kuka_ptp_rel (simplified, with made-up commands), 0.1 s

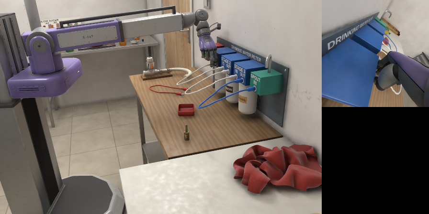R joints -18 92 266 -37 -93 98, 808 128 991, 8 2 -100, 18 -98 0, 7, tips 14 38 121, 24 61 122, 6 60 124, -8 29 64, -17 31 57. Torso joints 660. Base. Camera 684 -1296 1415, -9 91 -41, 100 7 -6

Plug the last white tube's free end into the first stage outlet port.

PTP_REL {A1 -0.03, A2 0.02, A3 1.0, A4 0.00, A5 -0.03, A6 0.01}
GRIP(0.0)
